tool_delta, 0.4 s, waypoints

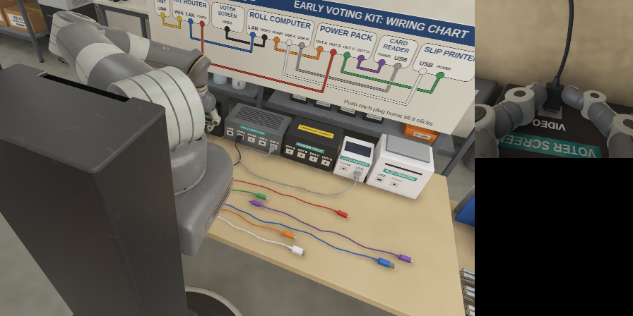R -88 722 995, 8 99 12, -97 5 26, 14, tips 0 -19 175, 30 98 175, 0 18 177, -30 98 175. Base. Camera 775, 4 66 75, 100 -6 0

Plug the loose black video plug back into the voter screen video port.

R488499502500494498486t500521490i500498501m500467484r500498501 B500500500
